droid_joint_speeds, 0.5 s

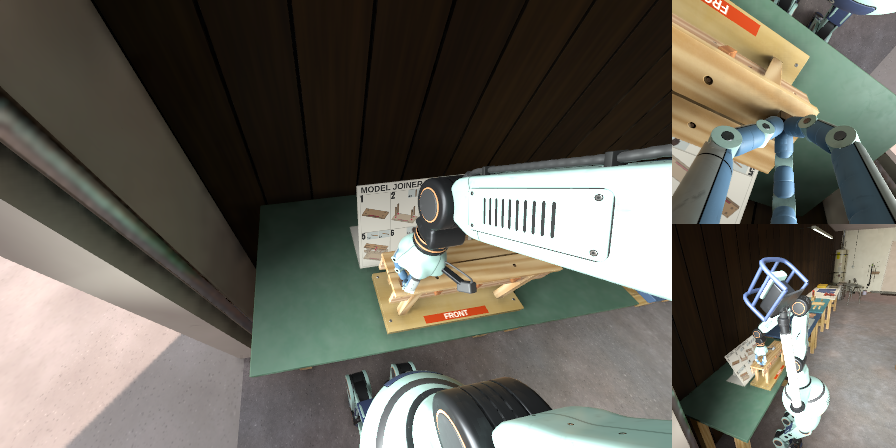R joints 0 -17 141 0 48 -92, 233 -1 232, 0 0 -100, -2 100 0, 2, tips 0 -9 147, 8 4 146, -7 4 146. Torso joints 267. Base. Head -10 52. Camera 47 197 709, 61 -11 -79, -17 -99 0

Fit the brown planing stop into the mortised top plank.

[0.14, -0.15, -0.29, 0.02, 0.44, -0.14, 0.57, 0.000, -0.061, 0.000, 0.051, 0.028, -0.002, -0.052, 0.029, 0.000, 0.000, 0.000, 0.000, 0.000, 0.00, 0.00]
